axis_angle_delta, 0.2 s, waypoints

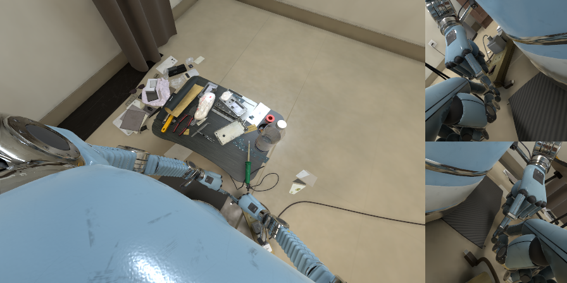R 338 -123 54, 9 -10 -99, 17 98 -9, 0, tips 34 119 86, 32 167 127, 6 63 69, -9 58 62, -21 58 56. L 344 46 53, 13 8 -99, -11 99 7, 0, tips 34 -119 86, 32 -167 127, 6 -62 69, -9 -58 63, -21 -58 57. Camera 277 29 925, 31 19 -93, 52 -86 0

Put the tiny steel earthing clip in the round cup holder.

right position: -0.1 0.2 -0.3; rotation: 0.42 -0.09 -0.91 1.7; thumb: 0.0 0.0 0.1; index: 0.0 0.4 -0.3; middle: 0.0 0.0 0.0; ring: 0.0 0.0 0.1; little: 0.1 0.0 0.0
left position: -0.2 -0.1 -0.3; rotation: -0.41 0.12 0.90 1.7; thumb: 0.0 0.1 -0.1; index: 0.1 -0.4 -0.3; middle: 0.0 0.0 0.0; ring: 0.0 0.0 0.0; little: 0.1 0.0 0.0
